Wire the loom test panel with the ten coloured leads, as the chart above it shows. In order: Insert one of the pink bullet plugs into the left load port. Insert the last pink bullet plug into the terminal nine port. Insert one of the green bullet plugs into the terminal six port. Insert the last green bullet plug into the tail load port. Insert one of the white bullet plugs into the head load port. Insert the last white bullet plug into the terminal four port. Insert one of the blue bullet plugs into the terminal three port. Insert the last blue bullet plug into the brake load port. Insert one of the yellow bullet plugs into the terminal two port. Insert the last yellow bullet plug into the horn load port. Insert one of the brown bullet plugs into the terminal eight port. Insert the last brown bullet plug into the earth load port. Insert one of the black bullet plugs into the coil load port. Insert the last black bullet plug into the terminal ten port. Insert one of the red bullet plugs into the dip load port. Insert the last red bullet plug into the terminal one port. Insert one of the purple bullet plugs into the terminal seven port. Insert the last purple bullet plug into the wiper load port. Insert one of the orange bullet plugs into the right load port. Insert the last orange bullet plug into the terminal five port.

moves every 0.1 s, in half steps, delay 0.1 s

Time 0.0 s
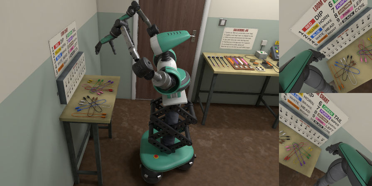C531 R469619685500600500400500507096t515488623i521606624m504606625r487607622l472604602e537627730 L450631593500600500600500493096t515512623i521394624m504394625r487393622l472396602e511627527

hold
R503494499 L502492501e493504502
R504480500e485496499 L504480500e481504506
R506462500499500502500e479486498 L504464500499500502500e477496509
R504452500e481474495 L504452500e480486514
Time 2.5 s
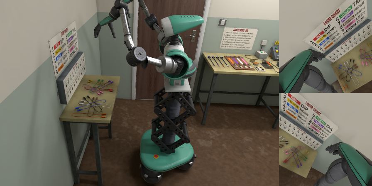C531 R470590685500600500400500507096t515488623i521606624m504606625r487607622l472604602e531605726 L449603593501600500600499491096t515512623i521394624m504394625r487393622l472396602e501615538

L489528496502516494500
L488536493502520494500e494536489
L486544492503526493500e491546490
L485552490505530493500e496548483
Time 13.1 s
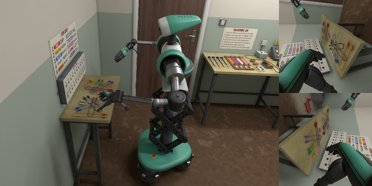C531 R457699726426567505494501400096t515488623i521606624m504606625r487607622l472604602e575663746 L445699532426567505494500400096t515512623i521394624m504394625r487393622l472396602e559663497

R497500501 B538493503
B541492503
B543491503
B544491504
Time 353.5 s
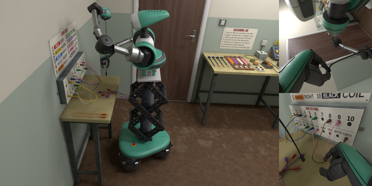C531 R431707696517577438404498472011t515529624i516565625m507544574r490540566l479539559e512656784 L436597690475551582405501470001t515465624i516443626m507455562r490457556l478458551e449612578

hold
hold
hold
hold
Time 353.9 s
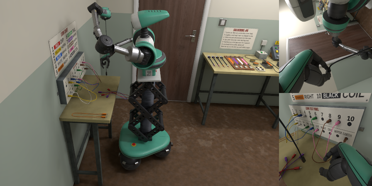C531 R431707696517577438404498472011t515529624i516565625m507544574r490540566l479539559e512656784 L436597690475551582405501470001t515465624i516443626m507455562r490457556l478458551e449612578

hold
hold
hold
hold
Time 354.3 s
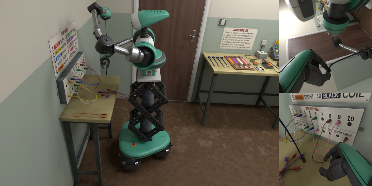C531 R431707696517577438404498472011t515529624i516565625m507544574r490540566l479539559e512656784 L436597690475551582405501470001t515465624i516443626m507455562r490457556l478458551e449612578

hold
hold
Lt503489496
hold
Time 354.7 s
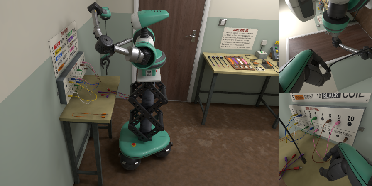C531 R431707696517577438404498472011t515529624i516565625m507544574r490540566l479539559e512656784 L436597690475551582405501470001t515465624i516443626m507455562r490457556l478458551e449612578

hold
hold
hold
hold
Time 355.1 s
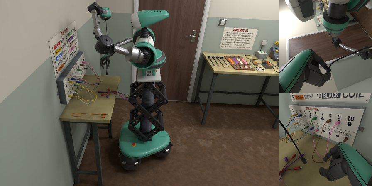C531 R431707696517577438404498472011t515529624i516565625m507544574r490540566l479539559e512656784 L436597690475551582405501470001t517465624i516443626m507455562r490457556l478458551e449612578

hold
hold
hold
hold
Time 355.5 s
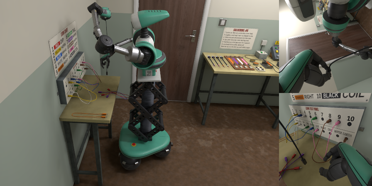C531 R431707696517577438404498472011t515529624i516565625m507544574r490540566l479539559e512656784 L436597690475551582405501470001t517465624i516443626m507455562r490457556l478458551e449612578

hold
hold
hold
Lt500489497
R501502496501502498500
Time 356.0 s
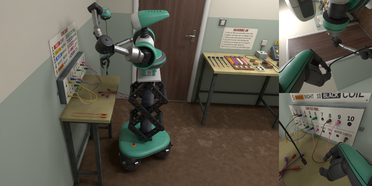C531 R431707696517577438404498472011t515529624i516565625m507544574r490540566l479539559e512656784 L436597690475551582405501470001t517465624i516443626m507455562r490457556l478458551e449612578

R509506488501510498500
R518512475501518498500
R528518461501524496500
R527516457501526496500
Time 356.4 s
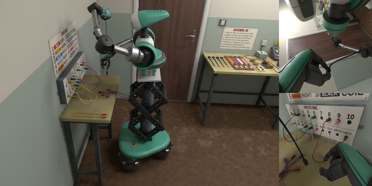C531 R433708693513577438402499479011t515529624i516565625m507544574r490540566l479539559e513655784 L436597690475551582405501470001t516465624i516443626m507455562r490457556l478458551e449612578

R521512461501524498500e513554483
R513508466500516500500e510556480
R505504470500508500500e504554478
R500500477
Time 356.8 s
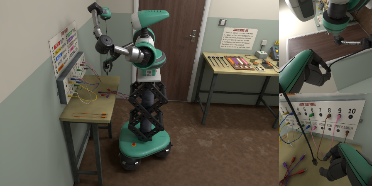C531 R437711685504578437400501495011t515529624i516565625m507544574r490540566l479539560e515666781 L436597690475551582405501470001t516465624i516443626m507455562r490457556l478458551e449612578

hold
R501500496
R500500500
hold
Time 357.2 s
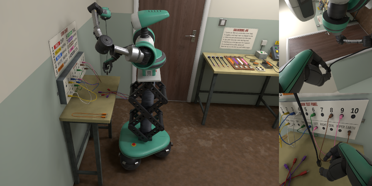C531 R437712681503578437400501496011t515529624i516565625m507544574r490540566l479539560e515671778 L436597690475551582405501470001t516465624i516443626m507455562r490457556l478458551e449612578

R499500497
R500500489502502501500
R501500485
R501500485501502498500
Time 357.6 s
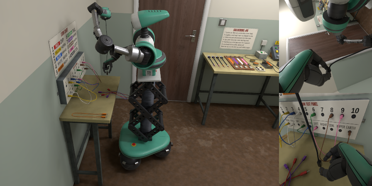C531 R437712680503578437400501496011t515529624i516565625m507544574r490540566l479539560e515673777 L436597690475551582405501470001t516465624i516443626m507455562r490457556l478458551e449612578

R501500487501502498500
R501500492
R502500494
hold
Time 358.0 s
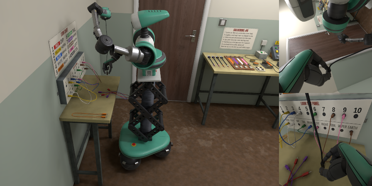C531 R437712678503578438400502498011t515529624i516565625m507544574r490540566l479539560e515677775 L436597690475551582405501470001t516465624i516443626m507455562r490457556l478458551e449612578

hold
Rt500501500
Rt500504500i500497500
hold
Rt500504500
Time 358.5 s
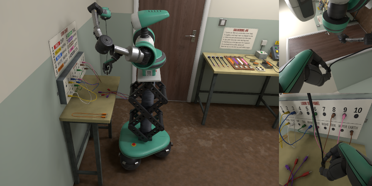C531 R437712677503578438400502498008t515531624i516564625m507544574r490540566l479539560e515677775 L436597690475551582405501470001t516465624i516443626m507455562r490457556l478458551e449612578

Rt500504500i500497500
hold
Rt500503500i500497500
Rt500504500i500497500
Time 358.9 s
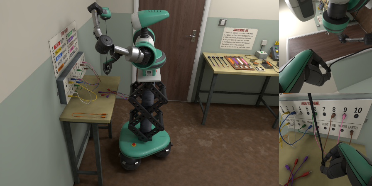C531 R437712677503578438400502498002t515535624i516561625m507544574r490540566l479539560e515677775 L436597690475551582405501470001t516465624i516443626m507455562r490457556l478458551e449612578

Rt499500500i499500500
Rt500509497i501492497m500500499r500500499l500500499
Rt502519493i503482493m500500497r500500497l500500498
Rt504527488i505474488l501500497
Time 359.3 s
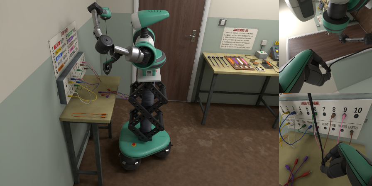C531 R437712677503578438400502498001t515536624i516560625m507544574r490540566l479539559e515677775 L436597690475551582405501470001t516465624i516443626m507455562r490457556l478458551e449612578

Rm500500497r500500497
Rm500500497r500500497l501501497
Rm500500497
Rm500500497r500500497l500500498
Rm500500497r500501497l500500498
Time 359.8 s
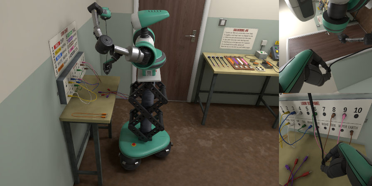C531 R437712677503578438400502498000t515538624i516559625m507544569r490540561l479540555e515677775 L436597690475551582405501470001t516465624i516443626m507455562r490457556l478458551e449612578

hold
Rm500500497r500501497l500501498
L500502500
Rm500500497r500501498l500501498 L495520492501500496500
R500498500 L489544483505498493500
R497494501506496500500 L484572475508496490500
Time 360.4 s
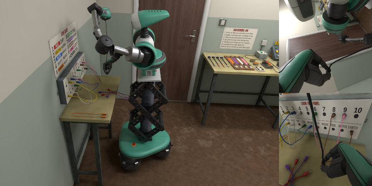C531 R438712678503578438400502498000t515538624i516559625m507544565r490541557l478541552e515677775 L436598689476551583405502470001t516465624i516443626m507455562r490457556l478458551e449614577

R495488502515490501500m500501499r499502499l500501500 L481592467509496488500
R493482506523486502500 L477600464509496486500
R495476509528482504500 L477602464509494486500e519568445
R495474509530478505500 L481602465509492488500
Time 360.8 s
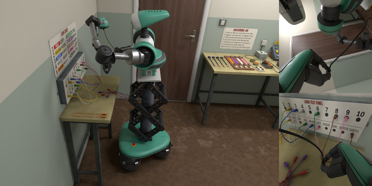C531 R437710679506584446400501492000t515538624i516559625m507545563r490543556l478542551e510676775 L432616683477547585406512468001t516465624i516443626m507455562r490457556l478458551e449628567

R495474509530478505500 L485602466511488489500t501487496i502513495
R495476509529478507500 L489602466511482489500t501488496i502512495
R495474509531478510500 L493602463510476491500t501487496i502513495
R494472511531476510500 L497608463509468493500t501485495i502516494
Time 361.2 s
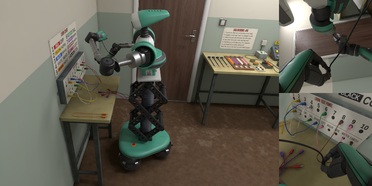C531 R435705681509594467403501476000t515538624i516559625m507545563r489543556l478542551e502675774 L428638676472542586411523460001t516465624i516443625m507455562r490457556l478458551e456642555

R494472511532472512500 L502612462511462494500t501487496i502513495
R492474514531468514500 L506610462510456495500t502485495i503516494
R491476518530466516500 L508606462510454497500t502482493i503519492
R491478518528468517500 L508596469509456499500t502479492i503521490
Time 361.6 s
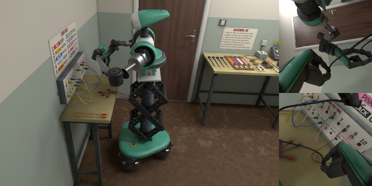C531 R434699685505599491410500456000t515538624i516559625m507545563r489543556l478542551e494674772 L427662667451537579426531440001t515465624i517443625m507455562r490457556l478458551e472653542

R491480518522470515500 L507584475506460500500t503477490i505524489
R490482520520472514500 L504578478504460500500t503474489i505526487
R489480524521466519500 L496590483498456499500t503476490i505524489
R487480527521458523500 L487608489491450496500t502484494i503516493e529566513
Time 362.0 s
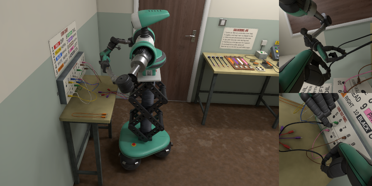C531 R431695690493599509423500437000t515538624i516559625m507545563r489543556l478542551e491670774 L428680661429534562448535422000t515464624i516444625m507455562r490457556l478458551e486662537

R487480529520456525500 L476594502482454491500e488550525
R487484527517460522500 L464572516472466485500t502481493i503519492e442520536
R484484526515462523500 L451554526467474481500t502478491i504522490e409498547
R478488524513460527500 L436548538461476474500t503476489i505525488e384486567
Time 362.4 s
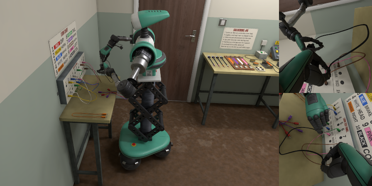C531 R428691696473594518446500416000t515538624i516559625m507545563r489543556l478542551e495662778 L422700660416544532478527406000t515464624i516443625m507455562r490457556l478458551e484671542

R475488520514458531500 L422538543460478470500t503475489i505526487e377474586
R471492515512460535500 L416524534469486475500e402468578
R467498507509464533500 L421514521482492485500e437474557
R464504495507470533500 L438508511492496493500e466484534
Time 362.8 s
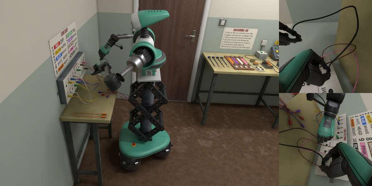C531 R421688700448584515473500404000t515538624i516559625m507545563r489543556l478542551e502655782 L407709667423563506495503400000t515464623i517443625m507455562r490457556l478458551e461667558

R454504487505476532500 L455500504499498497500e482490519
R435506486503480527500 L469500503t503478491i504524489e489494513
R420508491500484522500 L476500508t501486495i502516494e489496513
R422506496499490513500 L481500516t501489497i502513496
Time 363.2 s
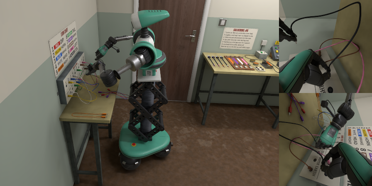C531 R410689698429570506492500400000t515538624i516559625m507545563r489543556l478542551e501659781 L396710668425566502497500400000t515464623i517443625m507455562r490457556l478458551e456665563

R434504500 L488500519
R450500502 L495498513i502514495
R468500501 Lt502486495i502515494
R485500501 Lt502482494i503518493
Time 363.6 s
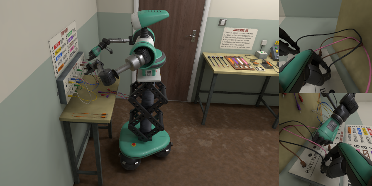C531 R395690697425566502497500400000t515538624i516559625m507545563r489543556l478542551e492666776 L393711671425566502497500400001t515465624i517443626m507455562r490457556l478458551e454665567

L502500501t502480492i504520491
Lt503477491i504523489
Lt503475490i503526488
Lt504472488i506528486
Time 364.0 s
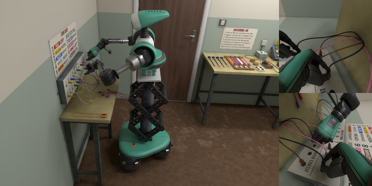C531 R393690697425566502497500400000t515538624i516559625m507545563r489543556l478542551e491667775 L393710671425566503497500400000t514465624i516444625m507455562r490457556l478458551e454665567

hold
hold
hold
hold
L494500504500496500500
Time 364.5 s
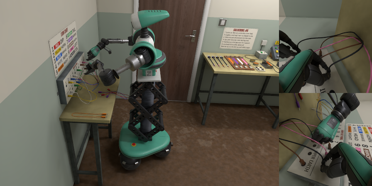C531 R393690697425566502497500400000t515538624i516559625m507545563r489543556l478542551e491667775 L393711671425566503497500400000t514465624i516444625m507455562r490457556l478458551e454665567

L487502506500494500500
L486502503t504475490i505525489
L487500501t504473489i505526487
L487500501t504475490i505525488
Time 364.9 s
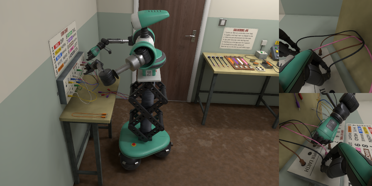C531 R393690697425566502497500400000t515538624i516559625m507545563r489543556l478542551e491667775 L391711672425566501499500400000t514465624i516444626m507455562r490457556l478458551e453666568

L487500499t503482494i503518493
L492500499t503481493i503519492
Lt503478492i504522491
Lt504475490i505525488
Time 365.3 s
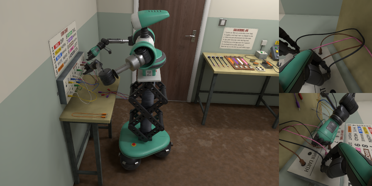C531 R394690697425566502497500400000t515538624i516559625m507545563r489543556l478542551e491667775 L390711672425566501499500400000t514465624i516444626m507455562r490457556l478458551e453665569

Lt504472489i505528487
Lt505471488i506529486
Lt505470487i506529485
L496500500i506530484
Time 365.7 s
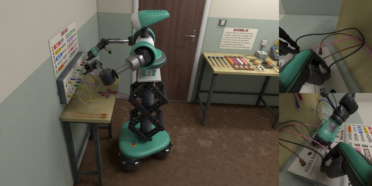C531 R394690697425566502497500400000t515538624i516559625m507545563r489543556l478542551e491667775 L389711672425566501499500400000t514464624i516444626m507455562r490457556l478458551e453665569

L492500499499498502500t505469486
L492502499500500511500
Rt505525489 L494502500500500522500
L494502498498500527500
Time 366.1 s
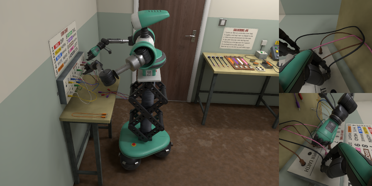C531 R394690697425566502497500400000t515538624i516559625m507545563r489543556l478542551e491667775 L389711672421561501499501400000t514465624i516445626m507455562r490457556l478458551e453667569

L494504498500500528500
L492502499499500530500
R500498500 L488502498500500528500
L482500495499500519500
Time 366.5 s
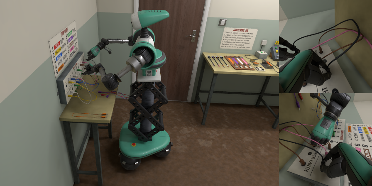C531 R394690697425566502497500400000t516538624i516559625m507545563r489543556l478542551e491667775 L388711672410545501499500400000t515465624i516445626m507455562r490457556l478458551e458675569

L477498493
L472498494
L472498494501500503500
hold
